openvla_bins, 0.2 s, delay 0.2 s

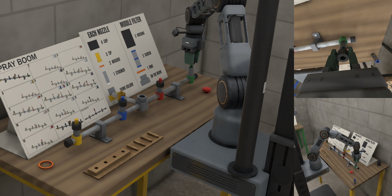R 184 -156 2023, -5 92 40, 59 -30 75, 29. Base. Camera 798, 5 -91 -41

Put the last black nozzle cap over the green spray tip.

128 133 130 128 128 128 0 128 128 128
